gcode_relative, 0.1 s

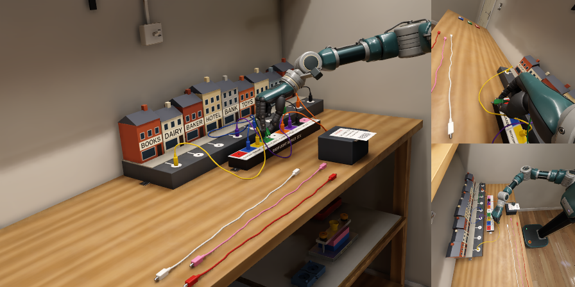R 619 32 126, 3 30 -95, 56 78 26, 1, tips 10 34 124, 16 55 126, 7 46 63, -10 43 56, -22 42 51. Base. Camera -160 1148 550, 62 -71 -32, -77 -64 -8

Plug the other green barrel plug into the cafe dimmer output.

G91 G1 X6.7 Y-10.7 Z4.0 A-1.6 B-2.9 C2.1 S0.0
